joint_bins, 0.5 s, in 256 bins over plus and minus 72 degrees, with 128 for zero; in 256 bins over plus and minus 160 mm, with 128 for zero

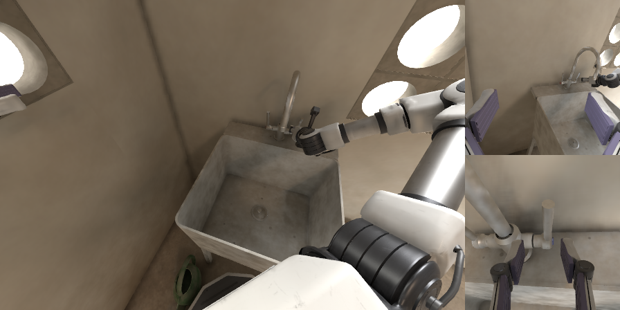R joints 149 66 130 16 67 130, 516 -541 966, 70 -50 -50, -63 -77 -11, 43. L joints 157 27 103 73 -64 61, 586 201 1281, 38 -92 -7, -91 -38 15, 96. Torso joints 647. Camera 124 -35 1457, 59 -29 -75, -44 -90 0

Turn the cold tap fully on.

131 124 115 137 116 123 115 128 128 128 128 128 128 255 128
